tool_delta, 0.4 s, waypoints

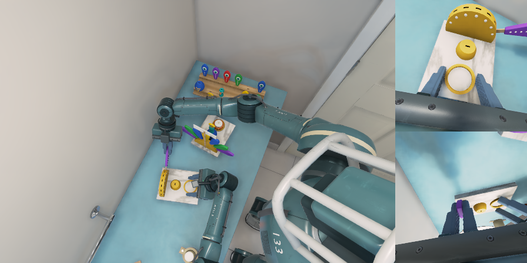R -166 1084 354, -8 85 -52, 99 0 -15, 8. L -75 1130 217, -67 74 7, 11 1 99, 57. Base. Camera 1163, -4 93 37, 100 4 0

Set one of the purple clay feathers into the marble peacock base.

R491500512500500500492 L495499505499498502490 B500500500
